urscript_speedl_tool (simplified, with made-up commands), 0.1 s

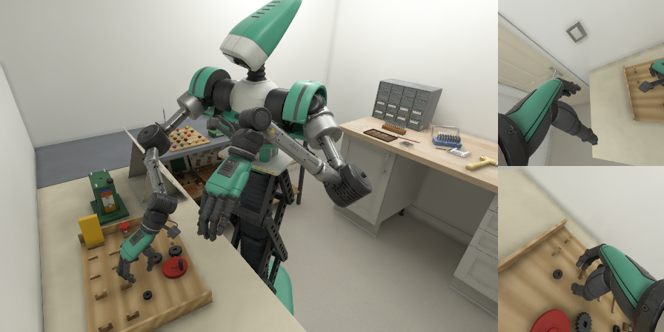R -309 681 580, 0 100 1, -77 1 -63, 36, tips 14 22 124, 24 72 125, 6 73 125, -10 40 66, -21 39 59. L -55 397 492, 0 100 0, 55 0 83, 96, tips 15 12 123, 21 -106 124, 4 -106 125, -13 -107 122, -28 -104 102. Base. Camera 1631, 1 48 88, 100 -2 0

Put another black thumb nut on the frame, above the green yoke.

right: speedl(in_tool([0.043, 0.010, 0.027, 0.00, 0.00, 0.00]), a=5)
right: rq_move(160)
right: set_thumb([0.000, 0.000, 0.000])
right: set_index([0.000, 0.000, 0.000])
right: set_middle([0.000, 0.000, 0.000])
right: set_ring([0.000, 0.000, 0.000])
right: set_little([0.000, 0.000, 0.000])
left: speedl(in_tool([0.000, 0.000, 0.000, 0.00, 0.00, 0.00]), a=5)
left: rq_move(0)
left: set_thumb([0.000, 0.000, 0.000])
left: set_index([0.000, 0.000, 0.000])
left: set_middle([0.000, 0.000, 0.000])
left: set_ring([0.000, 0.000, 0.000])
left: set_little([0.000, 0.000, 0.000])
set_base([0.000, 0.000, 0.00])
